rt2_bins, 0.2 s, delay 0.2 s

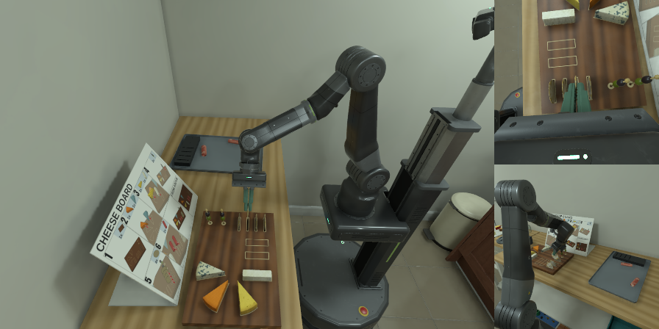R 511 172 107, 1 52 -86, 100 -1 0, 3. Base. Camera 516 774 782, 0 -78 -63, -100 -2 2

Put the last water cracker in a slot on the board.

0 128 128 126 128 128 128 242 128 128 128
